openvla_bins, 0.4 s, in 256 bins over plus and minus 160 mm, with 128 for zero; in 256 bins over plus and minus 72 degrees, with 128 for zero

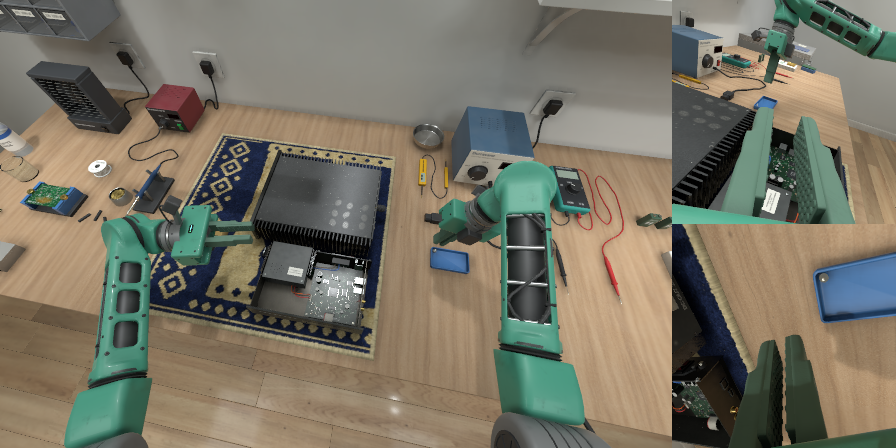R 244 44 661, -28 44 85, 94 30 16, 6. L -162 17 539, 100 -4 2, 4 86 -50, 18. Base. Head 10 60. Camera 695, 0 -50 -87

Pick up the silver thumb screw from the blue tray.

145 140 171 124 148 116 25 128 128 128 128 128 128 45 128 128 128 128 128
